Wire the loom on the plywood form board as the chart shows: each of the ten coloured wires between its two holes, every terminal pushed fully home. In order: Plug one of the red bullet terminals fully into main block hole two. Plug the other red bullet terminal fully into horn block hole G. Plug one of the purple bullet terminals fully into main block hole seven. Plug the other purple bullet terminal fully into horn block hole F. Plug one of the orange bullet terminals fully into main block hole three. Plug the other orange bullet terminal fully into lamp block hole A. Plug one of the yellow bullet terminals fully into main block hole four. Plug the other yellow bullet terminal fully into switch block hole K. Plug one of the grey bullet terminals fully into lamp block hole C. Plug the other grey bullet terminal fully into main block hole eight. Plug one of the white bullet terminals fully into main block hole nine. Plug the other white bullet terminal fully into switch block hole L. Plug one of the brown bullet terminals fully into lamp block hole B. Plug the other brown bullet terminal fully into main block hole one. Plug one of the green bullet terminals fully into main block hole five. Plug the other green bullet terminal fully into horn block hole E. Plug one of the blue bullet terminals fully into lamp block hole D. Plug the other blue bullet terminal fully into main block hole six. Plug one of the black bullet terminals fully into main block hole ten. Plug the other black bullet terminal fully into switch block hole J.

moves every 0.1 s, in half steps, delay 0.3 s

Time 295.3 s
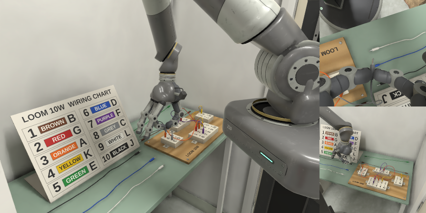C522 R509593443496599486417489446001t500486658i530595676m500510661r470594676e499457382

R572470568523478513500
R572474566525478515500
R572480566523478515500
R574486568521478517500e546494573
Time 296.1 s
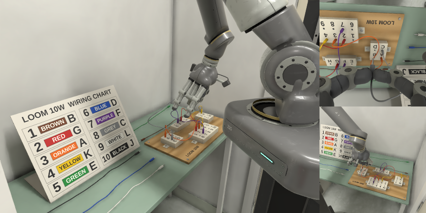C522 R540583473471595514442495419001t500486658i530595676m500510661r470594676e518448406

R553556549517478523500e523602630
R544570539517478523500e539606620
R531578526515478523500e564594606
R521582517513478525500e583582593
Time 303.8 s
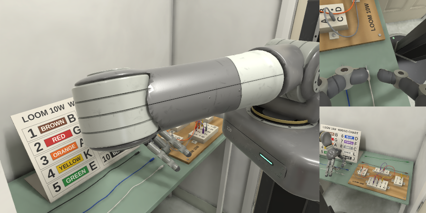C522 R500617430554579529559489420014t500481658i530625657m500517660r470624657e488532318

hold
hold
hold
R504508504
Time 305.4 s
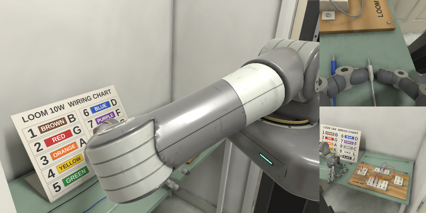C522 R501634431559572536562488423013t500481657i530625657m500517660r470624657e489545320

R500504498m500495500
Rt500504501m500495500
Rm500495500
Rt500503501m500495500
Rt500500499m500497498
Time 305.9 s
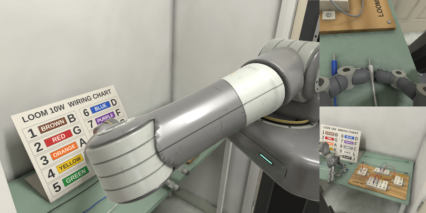C522 R501634431558573536562489423005t500484657i530625657m500513660r470624657e489545320

Rt500503497i500496503m500492494r500496503
Rt500506495i500493506m500487491r500493506
Rt500508495i500493506r500493506
Ri500492506m500486492r500492506
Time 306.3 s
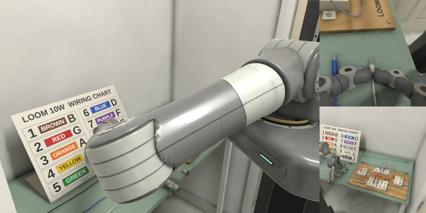C522 R501634431558573536562488423002t500485658i530625657m500510661r470624657e489545320

R500500500i500492506r500492506
R500496500i500492506r500492506
R500488500i500492505r500492505
R500478500t500506497i500492505m500490495r500492505
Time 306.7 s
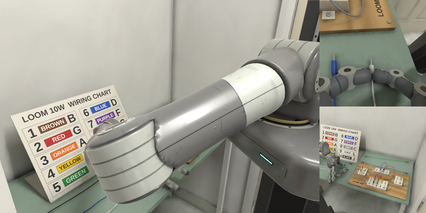C522 R501634431558573536562488423002t500485657i530616664m500510660r470615665e489545320

R500470500t500504498i500492505m500494497r500493504
R500466500i500492505r500492504e502486494
R500470500e502490496
R500480500i500497501r500494503
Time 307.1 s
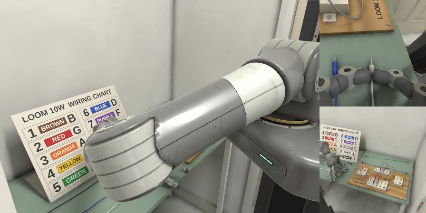C522 R501631431559573536562488423002t500485658i530606671m500510660r470606671e489542319

Ri500499500r500494502
hold
R502500500i500497501r500497501
hold
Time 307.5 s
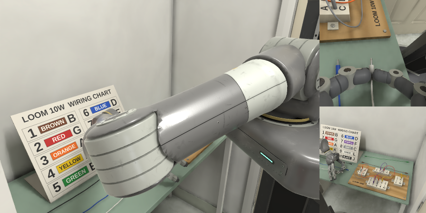C522 R501625431559573536562488423002t500485658i530599675m500510660r470598675e489540318

R504496500498502502500t500505497i500496501
R518478499493510512500m500493496
R534458500487516521500t500506497
R547444511483518525500
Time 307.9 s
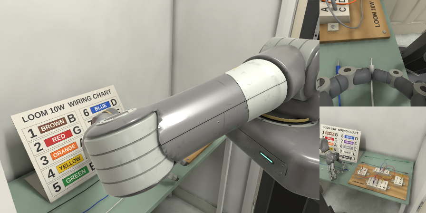C522 R502625431559573535562488422002t500485658i530596676m500510660r470595676e489540319

R553436525483520525500m500492496
R552436535485520525500t500507496m500490494e464422576
R552438541487520525500t500508495m500488493e467428584
R552440545489520525500t500507496i500499501m500489494e472428599
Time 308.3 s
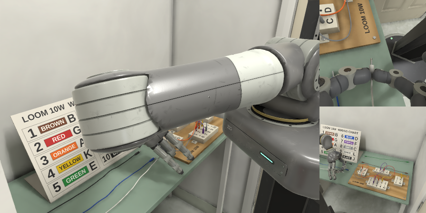C522 R511614433548586519553489416001t500485658i530595676m500510660r470595676e482522327

R551442549488520527500t500506496m500491495r500499501e479426615
R551444551488520527500t500507496m500490494e487428621
R551448553490520527500t500508495m500488493
R551452555490518527500t500507496m500490494
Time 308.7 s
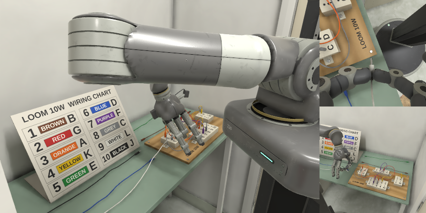C522 R522601443531595504542490410001t500485658i530594676m500510660r470595676e476506349

R553452559492518528500t500506497m500492496
R553456561492518528500
R551460561492518530500
R552464563494520530500r500501499e563448632
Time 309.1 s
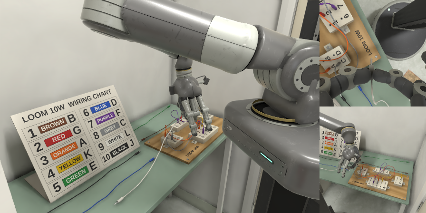C522 R532590455510599493531491405001t500485658i530594677m500510660r470594677e478490378

R554470565496520530500e573458626
R552478565496518530500e583464621
R552486567498518528500t500506496i500501500e588472611
R552498567498518528500e580504609
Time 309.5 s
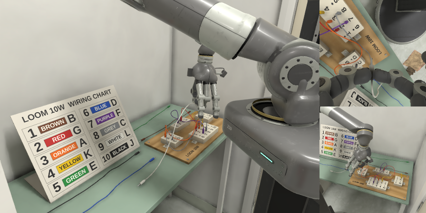C522 R543582469486598489519491402001t500485658i530594677m500510661r470594676e491478408

R550510565500518530500e578528607
R547532561500518530500t500507495m500490494e586530601
R543550557502518530500t500508495m500488493
R535566546502518530500t500509494m500486492
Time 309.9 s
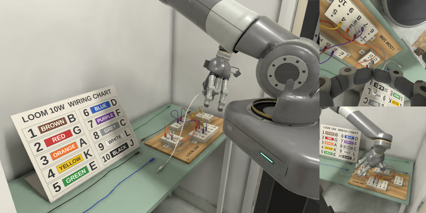C522 R554581483464593490508492401001t500485658i530595677m500510661r470595676e509478432

R526578534502518530500t500510494m500485491
R515584521504520530500t500511493m500483490
R509584513506520530500e577556553
R504576504506518530500e568562544
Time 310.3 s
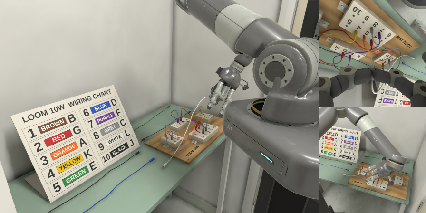C522 R561595494443582496496493400001t500486658i530595677m500510661r470595676e530485451

R500566500506518528500e564556536
R500542498505512518500
R500516498502506506500
Ri500499500m500484490
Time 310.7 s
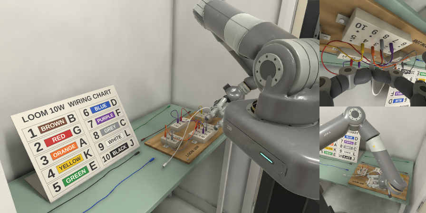C522 R562610497426567508484494401001t500486658i530595677m500510661r470595676e547497462

Rt500508495m500489494r500499501
R500500498500500500500t500506496m500493496
hold
hold
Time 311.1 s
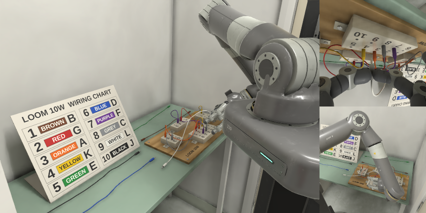C522 R562612497424564510482494402001t500486658i530594677m500510661r470595676e549499462

hold
hold
R500500500
hold
hold
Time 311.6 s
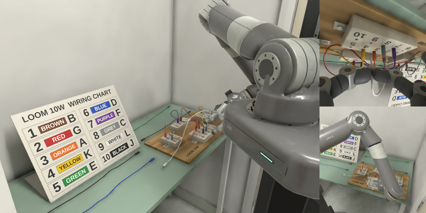C522 R562612496424564510482494402001t500486658i530594677m500510661r470594677e549499463

hold
hold
hold
hold
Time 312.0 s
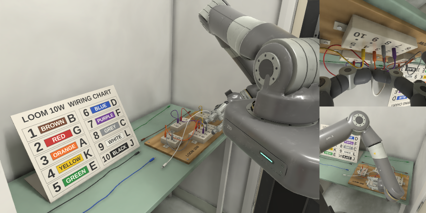C522 R562612496424564510482494402001t500486658i530594677m500510661r470594677e549499462

hold
R500512500
R500524500500500502500
R500530500
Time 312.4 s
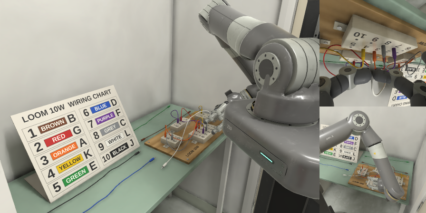C522 R562612496424564510482494402001t500486658i530594677m500510661r470594677e549499462

R502528500
R500520500
R500514500
R500508500
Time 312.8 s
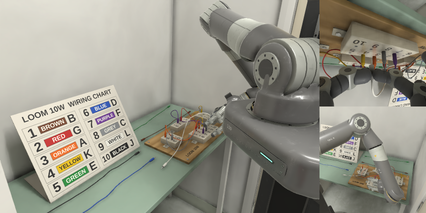C522 R562617496423563510482494402001t500486658i530594677m500510661r470594677e551504464

R500504500
R500504500
R500504500
hold
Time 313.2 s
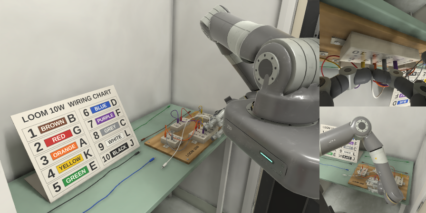C522 R562620496423564510482494402001t500486658i530594677m500510661r470594677e551505464

hold
R500502500t500507496i500502499m500490495r500502499
R500504500t500510494i500504498m500485491r500504498
R500506500t500513491i500503499m500481487r500503499
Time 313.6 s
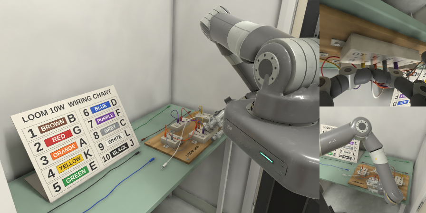C522 R562621496423564510482494402001t500486658i530594677m500510661r470594677e551506464

R500506500t500515489i500501500m500477484r500501499
R500508500t500517488m500473481r500499500
R500508500t500519486i500498501m500470478
R500506500t500521484m500467474
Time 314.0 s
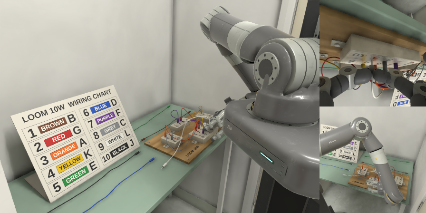C522 R562621497423564510482494402001t500486658i530597675m500510661r470597675e551506465

R498506500t500523482m500465471r500499501
R498508500i500499500
R498510500
R498510500
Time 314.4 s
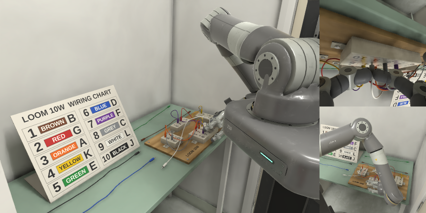C522 R562622497423563510482494402001t500486658i530596676m500510661r470595676e551507465

R498512500
R498514500
R498514500
R498510500
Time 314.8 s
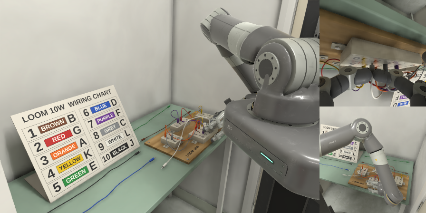C522 R562622497423563511482494402001t500486658i530595676m500510661r470595677e551507465

R498510500
hold
hold
R498506500t500513492m500480488
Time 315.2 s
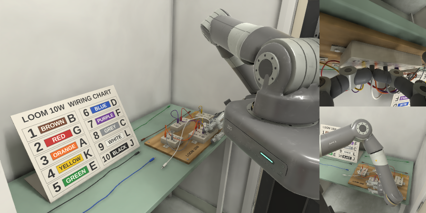C522 R562624497423563511482495402001t500486658i530595676m500510661r470595677e552508465

R500502500t500500499m500499500
Rt500498500m500501500
R500498502t500497500m500503500
R508474506498502500500t500495500m500504500
R515450513498506496500t500495500i500509496m500507500r500509496
R517438513497516488500t500497500i500517491m500505499r500517491
R512436509493524480500i500517490m500503499r500517490e440438470
